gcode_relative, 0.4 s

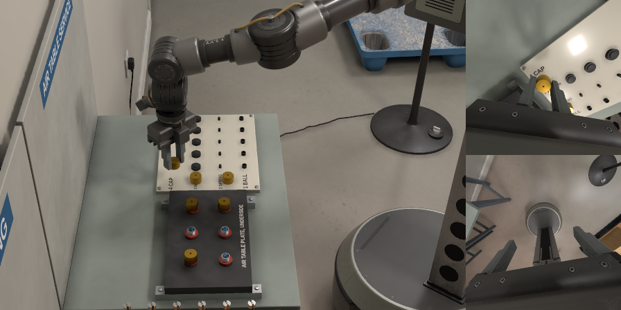R 310 -65 1236, 0 0 -100, 0 -100 0, 110. L 416 724 924, 0 0 -100, -18 -98 0, 28. Camera -546 1775 2088, 47 -62 -63, -80 -60 1

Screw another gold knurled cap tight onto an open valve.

T2 G91 G1 X-71.6 Y31.1 Z14.8 A0.1 B0.0 C33.5 S20.0
